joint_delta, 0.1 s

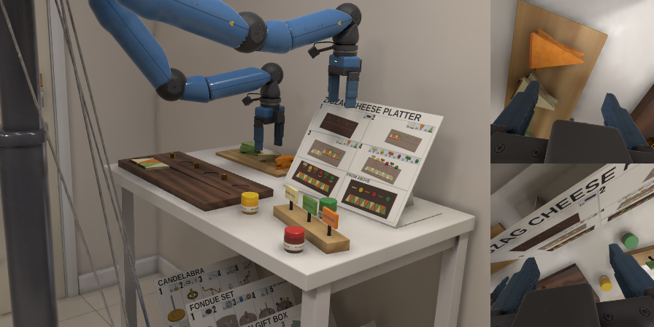R joints -15 64 40 0 -103 15, 717 -44 271, 0 0 -100, 0 -100 0, 94. L joints 2 29 72 0 -101 -63, 608 233 89, -1 0 -100, -87 -49 0, 85. Torso joints 782. Base. Camera -23 -1486 520, 30 92 -26, 95 -30 2

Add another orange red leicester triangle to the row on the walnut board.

R500499502500498500500 L482555411501537402500 B500500500
